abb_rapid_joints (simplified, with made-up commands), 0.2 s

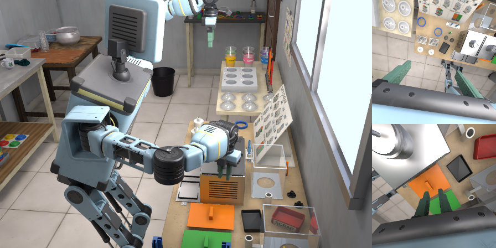R joints 113 33 -94 95 90 -87 -8, 516 -148 203, -1 0 -100, 94 -34 -1, 22. L joints 10 134 30 78 132 -107 12, 420 442 566, 0 0 -100, 0 -100 0, 110. Torso joints 439. Base. Camera 545 -1314 1109, -13 86 -50, 99 13 -3
T_ROB_R: MoveAbsJ [112.8,32.5,-93.8,95.0,90.2,-86.5,-7.5], v10, fine, tool0;
T_ROB_R: g_MoveTo 22.2;
T_ROB_L: MoveAbsJ [9.9,134.2,30.3,78.4,131.5,-107.0,12.2], v10, fine, tool0;
T_ROB_L: g_MoveTo 110.0;
Set_torso [439.3];
Set_base [0.0,0.0,0.0];

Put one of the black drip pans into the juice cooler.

T_ROB_R: MoveAbsJ [108.6,32.2,-94.9,88.9,86.8,-82.8,-21.4], v300, fine, tool0;
Set_base [0.0,0.1,0.0];
